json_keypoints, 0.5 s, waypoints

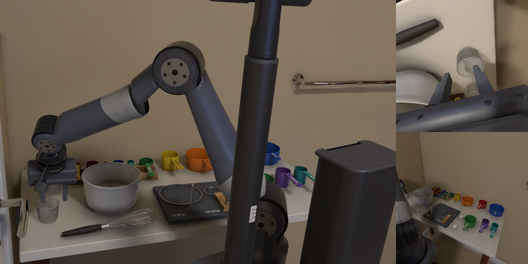R 453 359 918, 38 -9 -92, 24 97 0, 42. Base. Camera -577 593 1491, 79 -51 -35, -52 -85 7
{"arm": {"points": [407.1, 369.9, 1028.3, 445.6, 328.5, 918.0, 460.3, 388.8, 917.9]}, "base": [0.0, 0.0, 0.000]}

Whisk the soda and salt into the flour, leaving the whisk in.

{"arm": {"points": [408.3, 336.4, 1035.4, 380.8, 319.1, 915.8, 433.2, 352.4, 915.0]}}
